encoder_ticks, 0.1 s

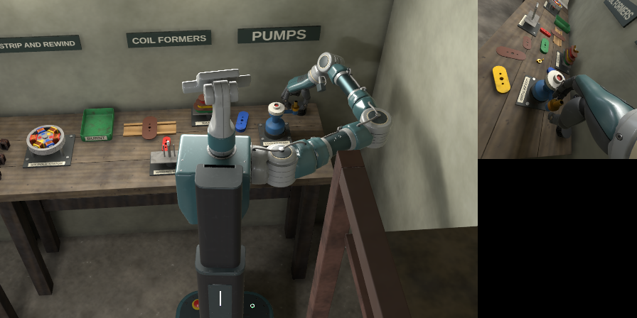R joints 86 62 -84 86 119 -72 -61, 544 -249 139, 0 -1 -100, 19 98 -1, 33, tips 14 22 124, 23 70 125, 7 71 125, -10 40 66, -21 39 59. Torso joints 656. Base. Camera -1061 -72 1545, 69 1 -73, 3 -100 1
3028,2757,1088,3022,3404,1225,1360,33,14,22,124,23,70,125,7,71,125,-10,40,66,-21,39,59,656,0,0,2048

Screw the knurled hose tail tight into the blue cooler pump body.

3028,2648,1102,2871,3450,999,1053,33,15,24,124,23,69,125,7,70,125,-10,40,66,-22,39,59,654,0,0,2048
